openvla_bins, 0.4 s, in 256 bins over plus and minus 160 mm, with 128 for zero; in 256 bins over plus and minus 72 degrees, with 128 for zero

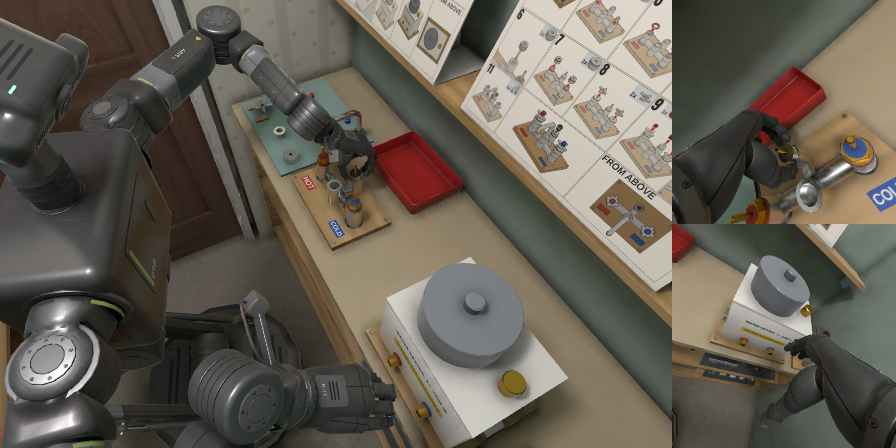R 8 246 556, 2 57 82, 99 -15 8, 96, tips 15 -12 123, 21 106 124, 4 106 125, -13 107 122, -28 104 102. L 50 -129 990, 2 57 82, -93 32 -20, 34, tips 15 -22 124, 24 -71 125, 6 -71 125, -10 -40 66, -21 -39 60. Base. Camera 834, -2 -57 -82

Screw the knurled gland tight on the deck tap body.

128 129 128 128 128 128 255 128 128 128 128 128 128 128 128 128 128 128 128 128 128 128 128 127 129 127 82 61 91 128 128 128 128 128 128 128 128 128 128 128 128 128 128 128 128 128 128
